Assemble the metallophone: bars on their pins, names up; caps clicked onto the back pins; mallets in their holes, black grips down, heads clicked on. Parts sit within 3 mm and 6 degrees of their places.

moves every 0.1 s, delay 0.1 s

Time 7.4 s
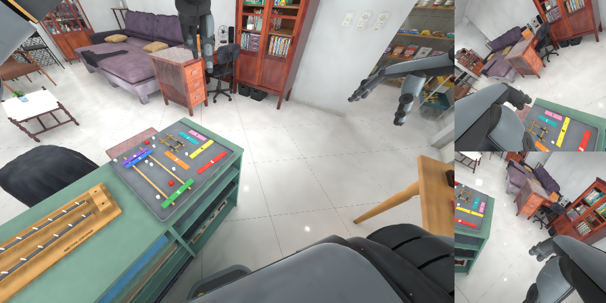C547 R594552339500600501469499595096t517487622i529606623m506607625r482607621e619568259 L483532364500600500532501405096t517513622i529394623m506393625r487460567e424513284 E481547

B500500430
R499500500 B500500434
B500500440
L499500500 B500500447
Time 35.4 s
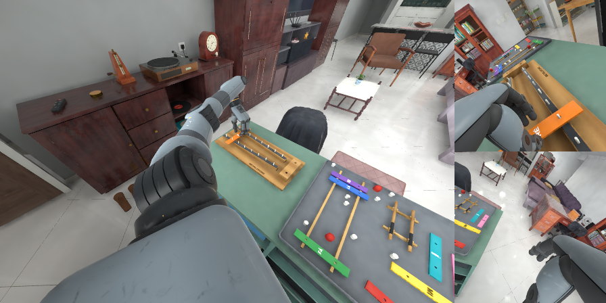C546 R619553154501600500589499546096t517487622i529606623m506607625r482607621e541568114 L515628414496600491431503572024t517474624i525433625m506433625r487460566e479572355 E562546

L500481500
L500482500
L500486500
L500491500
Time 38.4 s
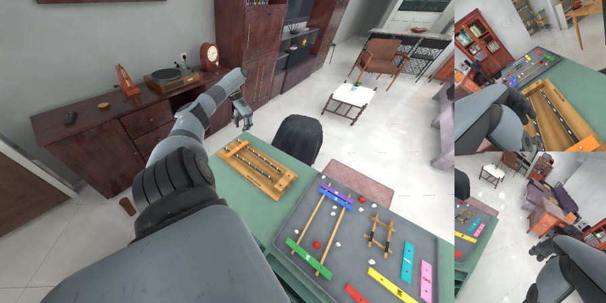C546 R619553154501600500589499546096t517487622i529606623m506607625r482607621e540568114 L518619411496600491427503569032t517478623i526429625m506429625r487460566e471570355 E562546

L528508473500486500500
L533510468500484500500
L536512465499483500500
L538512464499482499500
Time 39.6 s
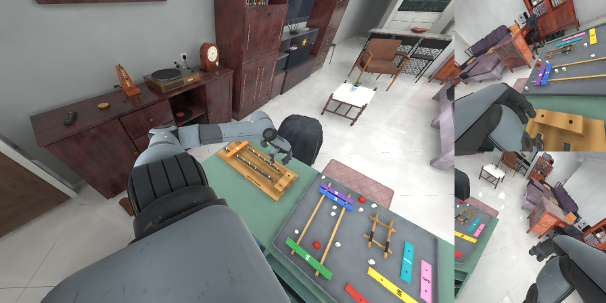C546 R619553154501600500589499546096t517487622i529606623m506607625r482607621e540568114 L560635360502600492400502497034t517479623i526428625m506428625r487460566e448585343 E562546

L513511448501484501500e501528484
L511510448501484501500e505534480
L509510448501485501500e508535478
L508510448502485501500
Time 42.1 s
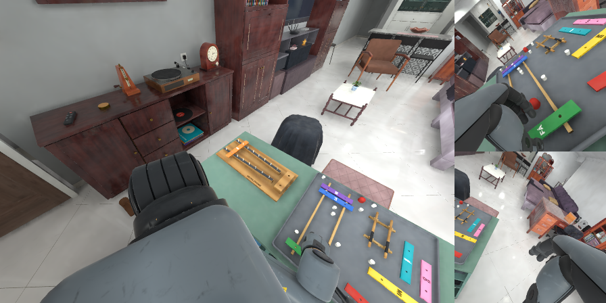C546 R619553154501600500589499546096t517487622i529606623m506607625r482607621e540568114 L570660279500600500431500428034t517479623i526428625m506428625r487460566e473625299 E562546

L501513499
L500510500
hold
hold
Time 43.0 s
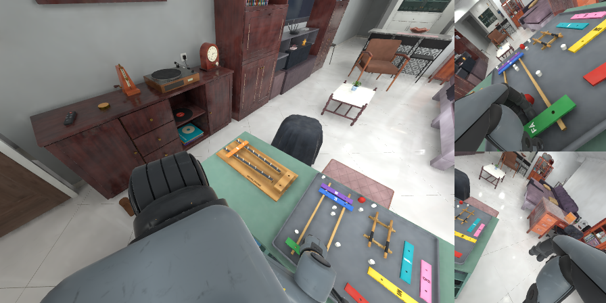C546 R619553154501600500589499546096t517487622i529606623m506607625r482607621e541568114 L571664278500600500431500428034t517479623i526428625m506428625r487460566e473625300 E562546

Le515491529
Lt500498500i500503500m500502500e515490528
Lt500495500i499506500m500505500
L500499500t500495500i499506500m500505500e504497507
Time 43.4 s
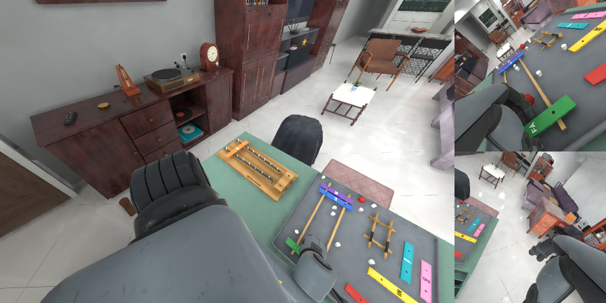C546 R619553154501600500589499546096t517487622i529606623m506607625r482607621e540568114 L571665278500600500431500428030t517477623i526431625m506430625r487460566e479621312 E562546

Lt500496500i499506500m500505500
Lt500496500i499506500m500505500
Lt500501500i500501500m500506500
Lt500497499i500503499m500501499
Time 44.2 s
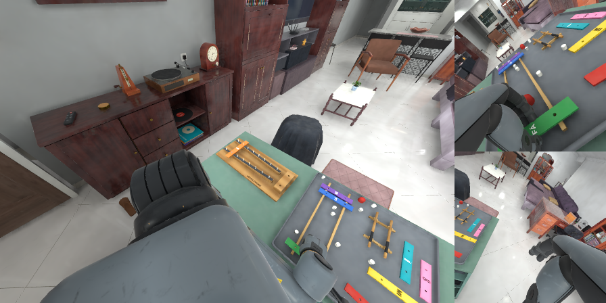C546 R619553154501600500589499546096t517487622i529606623m506607625r482607621e540568114 L571664279500600500431500428021t516473623i525436625m506435624r487460564e480621313 E562546

Lr500500497
Li499510497r500500497
Lr500500497
hold
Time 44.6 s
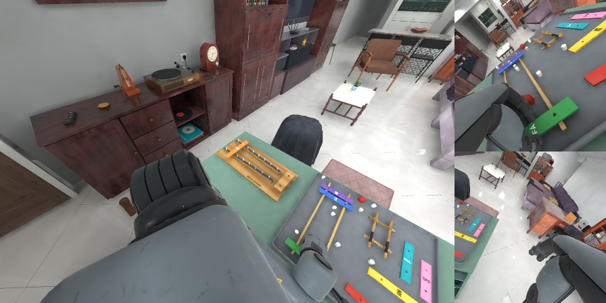C546 R619553154501600500589499546096t517487622i529606623m506607625r482607621e540568114 L571664279500600500431500428021t516473624i525436625m506436624r487460560e480621313 E562546

L500496500r500499498
L500492500
L499486500t502484495m500507497r500499498
L499481501500501500500t501487496i499508498m500506498r500499499
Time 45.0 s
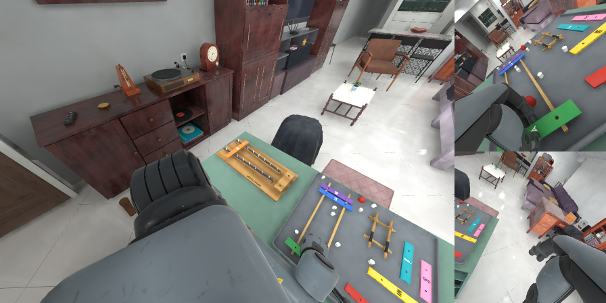C546 R619553154501600500589499546096t517487622i529606623m506607625r482607621e540568114 L571662279500600500431500428013t517469623i525440624m506439623r487459558e480621313 E562546

L494477506500505500500r500499499
L488475512500509500500t502487496r500499499
L482481517500513500500t503485496r500499499e477484530
L478490521500517500500
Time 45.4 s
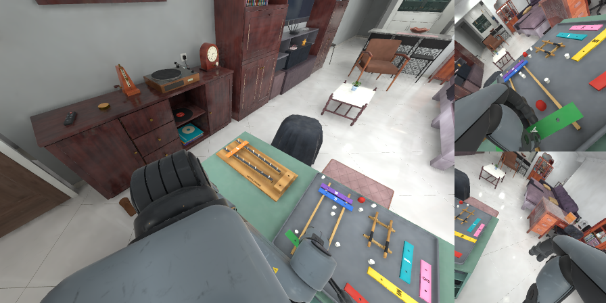C546 R619553154501600500589499546096t517487622i529606623m506607625r482607621e540568114 L567652282500600500424500435012t516469623i525441624m506440623r486458557e477619317 E562546

L476496524500519500500
L475498524499519500500
L475499523499518500500
L475499522500518500500e465453530
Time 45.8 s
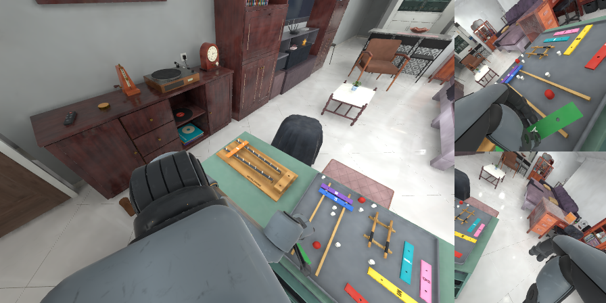C546 R619553154501600500589499546096t517487622i529606623m506607625r482607621e540568114 L555650293500600500408500462012t516469623i525441624m506440623r486457556e458602335 E562546

L475499523500519500500e469445528
L475499523500519500500e472441523
L475499524500519499500e477436519
L476499525499518499500e486432516
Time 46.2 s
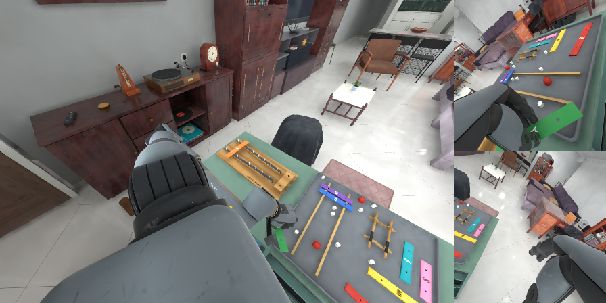C546 R619553154501600500589499546096t517487622i529606623m506607625r482607621e540568114 L544650303500600500400500490012t516469623i525441624m506440623r486457556e446576346 E562546

L477499526499518500500e495432512
L477499528500519500500e498436506
L478498532500519500500
L479499536500519500500
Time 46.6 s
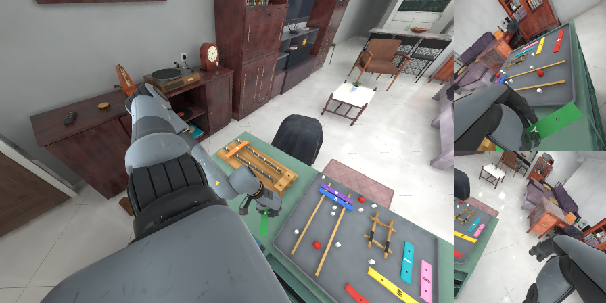C546 R619553154501600500589499546096t517487622i529606623m506607625r482607621e540568114 L534649316500600500402500519012t516469623i525441624m506440623r486457556e444548349 E562546

L481499542500519500500
L484498547499518500500t504485495m500505499
L489498551499515500500
L492499553500513501500
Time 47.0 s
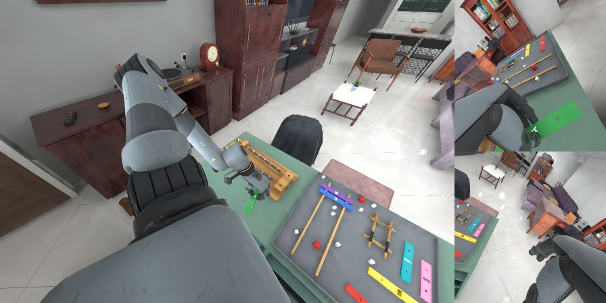C546 R619553154501600500589499546096t517487622i529606623m506607625r482607621e541568114 L528649333501600500409500542012t517469623i525441624m506440624r486457556e447538348 E562546

L496499554500511501500
L500498554499509500500
L502498554499508500500
L502499555500508500500e510525508
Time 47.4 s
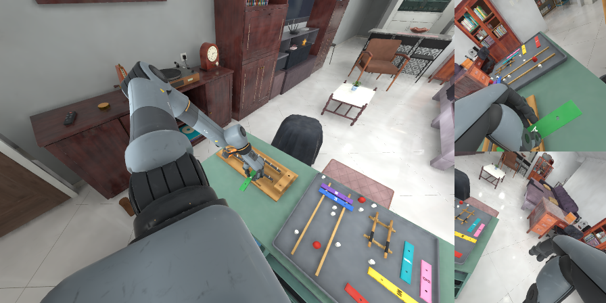C546 R619553154501600500589499546096t517487622i529606623m506607625r482607621e541568114 L527648360500600499418500557012t517469623i525441624m506440624r486457556e448545350 E562546

L502499555500508500500
L502499555500508500500
L501500553501507500500
L501500550501507500500
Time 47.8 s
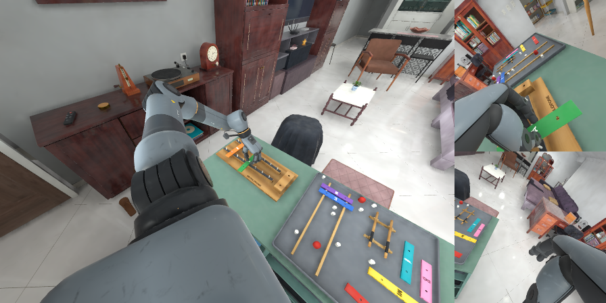C546 R619552154501600500589499546096t517487622i529606623m506607625r482607621e541568114 L528647384500600499425501566012t517469623i525441624m506440624r486457556e456558354 E562546

L501503542501506500500
L501508533501505501500
L501511520
L500512508501501500500
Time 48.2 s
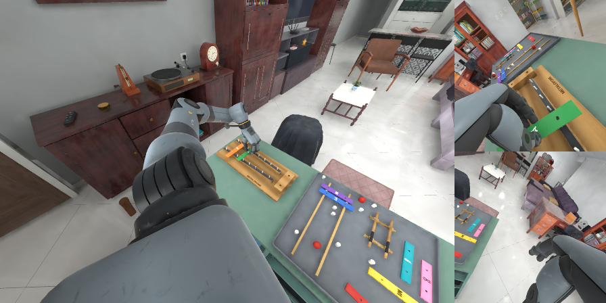C546 R619552154501600500589499546096t517487622i529606623m506607625r482607621e541568114 L529650398500600499430500572012t517469623i525441624m506440624r486457556e466567355 E562546

L499508502
hold
hold
hold
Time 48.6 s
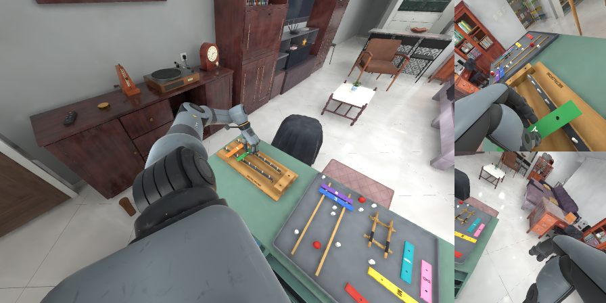C546 R619552154501600500589499546096t517487622i529606623m506607625r482607621e541568114 L529653399500600500431500572012t517469623i525441624m506440624r486457556e470571355 E562546

L502500499500499502500
L503501498500498503500
L503501497500497503500
L503502497500497502500
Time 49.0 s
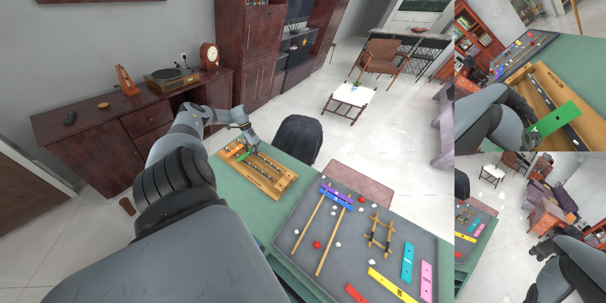C546 R619552154501600500589499546096t517487622i529606623m506607625r482607621e541568114 L530653398496600500429498570012t517469623i525441624m506440624r486457556e470570355 E562546

L502503498500498501500
L501504499500499501500
L500506500
L501508500
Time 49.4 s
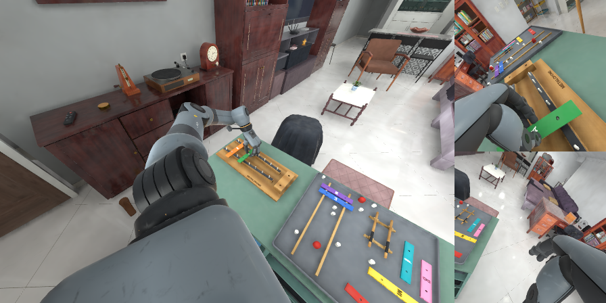C546 R619552154501600500589499546096t517487622i529606623m506607625r482607621e541568114 L530655398495600500427496568012t517469623i525441624m506440624r486457556e470571355 E562546

L500508500
L500507500
hold
hold
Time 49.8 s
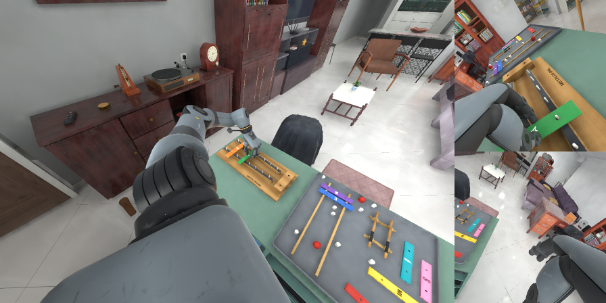C546 R619552154501600500589499546096t517487622i529606623m506607625r482607621e541568114 L530657398495600500427496568012t517469623i525441624m506440624r486457556e472573355 E562546

hold
L499501500t502489497i500505499m500503499
L499499500t500496499i500502499m500501499
Lt500501500i500500499m500499500
L500499500t500502500i500499500m500499500
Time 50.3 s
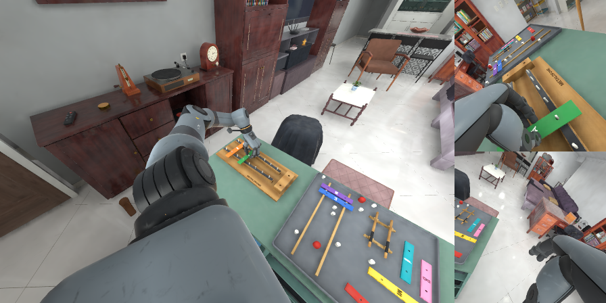C546 R619552154501600500589499546096t517487622i529606623m506607625r482607621e541568114 L530657398495600500427496569013t517469623i525440625m506439624r486457556e471573354 E562546

L500495500t500502500i500498500m500498500
L500490500t500503500i500497500m500498500
L500484500t500506500i501492500m500493500r500501504
L500480500t500505500i501492500r500501505
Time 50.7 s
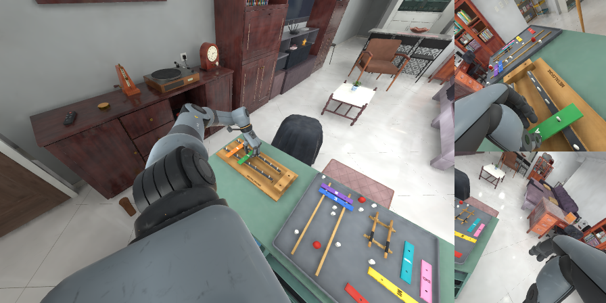C546 R619552154501600500589499546096t517487622i529606623m506607625r482607621e541568114 L530654398495600500427496569019t517472623i525437624m506437624r486457556e470570355 E562546

L500479500r500501505
L500480500r500501505
L500484500r500501505
L500490500r500501504
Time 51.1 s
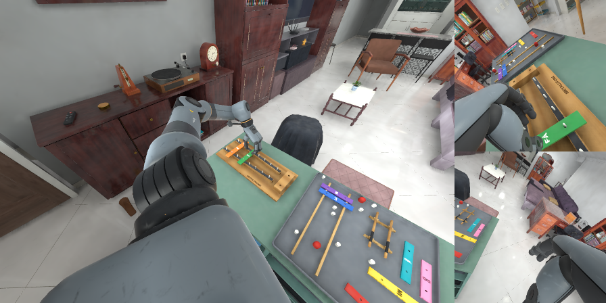C546 R619552154501600500589499546096t517487622i529606623m506607625r482607621e541568114 L530645398495600500427496569029t517476623i526430624m506431624r487459563e467565356 E562546

hold
L500499500
hold
hold
hold
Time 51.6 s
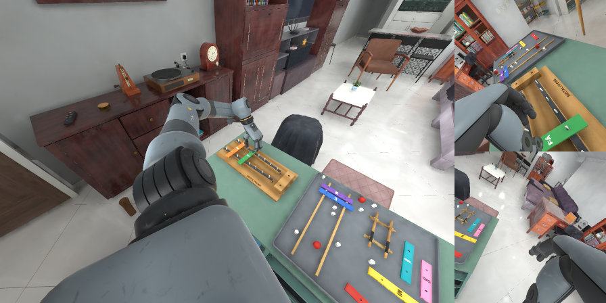C546 R619552154501600500589499546096t517487622i529606623m506607625r482607621e541568114 L530643398495600500427496569029t517476623i526430624m506431624r487460566e466564356 E562546

Le499509499
Le496516496
Le497517496
Le499515497
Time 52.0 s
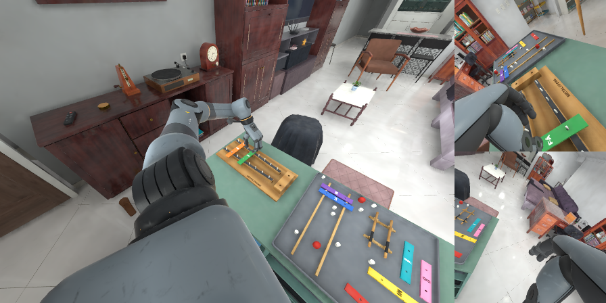C546 R619553154501600500589499546096t517487622i529606623m506607625r482607621e541568114 L530644398495600500427496569029t517476623i526430624m506431624r487460566e465569354 E562546

Le500517496
Le500518495
Le501517495
Le502517495
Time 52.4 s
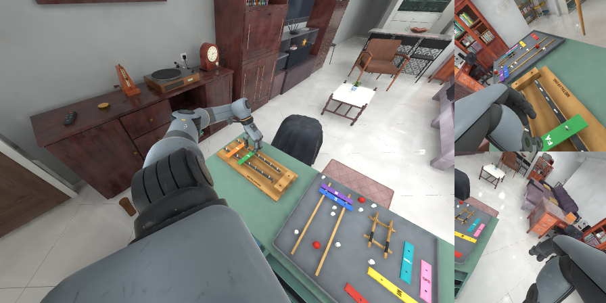C546 R619553154501600500589499546096t517487622i529606623m506607625r482607621e540568114 L530644398495600500427496569029t517476623i526430624m506431624r487460566e465575353 E562546

Le503517494
Le505517494
Le506517494
Le506516494
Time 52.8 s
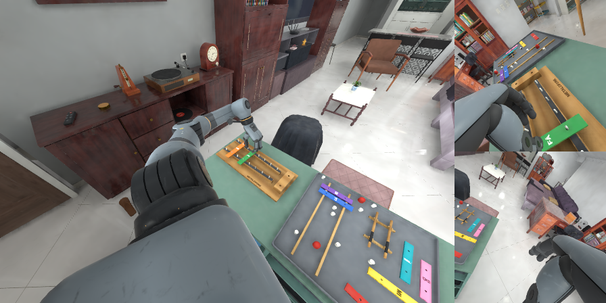C546 R619553154501600500589499546096t517487622i529606623m506607625r482607621e540568114 L530644398495600500427496569029t517476623i526430624m506431624r487460566e466583350 E562546

Le507516494
Le509515493
Le510515493
Le511514493
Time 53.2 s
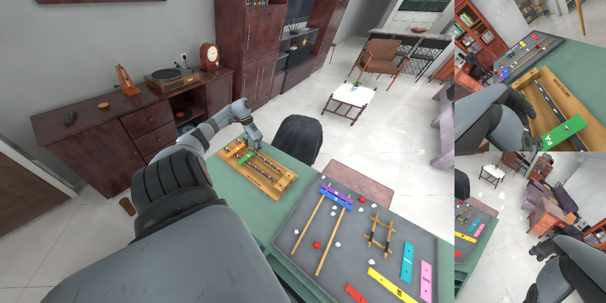C546 R619553154501600500589499546096t517487622i529606623m506607625r482607621e541569114 L530644398495600500427496568029t517476623i526430624m506431624r487460566e469590347 E562546

hold
Le504504498
hold
hold
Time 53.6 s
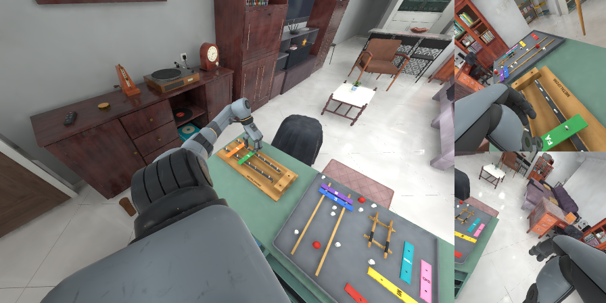C546 R619553154501600500589499546096t517487622i529606623m506607625r482607621e540568114 L530644398495600500427496568029t517476623i526430624m506431624r487460566e473594345 E562546

L500495499
L500489499
L499484500
L499482500
